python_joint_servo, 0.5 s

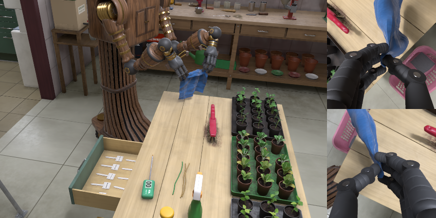R joints 15 -8 120 15 -113 42, 535 -122 969, 34 37 -86, 82 -56 9, 0, tips 0 -10 145, 23 -2 145, 0 7 148, -23 -1 145. L joints 29 -12 96 22 -113 -17, 597 44 970, 13 -52 -84, -82 42 -39, 0, tips 0 11 145, 23 2 145, 0 -7 148, -23 4 145. Torso joints 777. Camera 1382 -1514 1767, -49 69 -53, 81 59 2
right.servo_j([0.255, -0.136, 2.097, 0.265, -1.969, 0.736])
right.gripper.move(0.000)
right.move_thumb(0.000, -0.010, 0.145)
right.move_index(0.023, -0.002, 0.145)
right.move_middle(0.000, 0.007, 0.148)
right.move_ring(-0.023, -0.001, 0.145)
left.servo_j([0.509, -0.204, 1.669, 0.385, -1.966, -0.288])
left.gripper.move(0.000)
left.move_thumb(0.000, 0.011, 0.145)
left.move_index(0.023, 0.002, 0.145)
left.move_middle(0.000, -0.007, 0.148)
left.move_ring(-0.023, 0.004, 0.145)
torso.move(0.777)

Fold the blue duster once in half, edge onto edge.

right.servo_j([0.264, -0.139, 2.089, 0.263, -1.965, 0.733])
right.move_thumb(0.000, -0.001, 0.141)
right.move_middle(0.000, -0.001, 0.145)
right.move_ring(-0.023, -0.002, 0.145)
left.servo_j([0.519, -0.204, 1.660, 0.375, -1.968, -0.290])
left.move_thumb(0.000, 0.001, 0.141)
left.move_index(0.023, 0.003, 0.145)
left.move_middle(0.000, 0.003, 0.144)
left.move_ring(-0.023, 0.003, 0.145)
